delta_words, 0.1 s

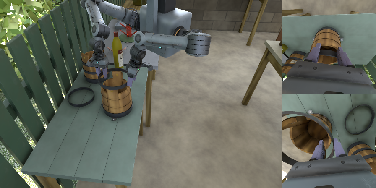R -246 717 995, 1 100 0, -95 1 32, 33. L -61 717 931, -20 98 7, -33 0 -95, 55. Base. Camera 970, 0 66 75, 100 1 0

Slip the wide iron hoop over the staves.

R right 5 down 28 near 1 ccw 1 tipright 1 close 2 L left 5 down 26 away 1 tipleft 1 close 1 B500500500
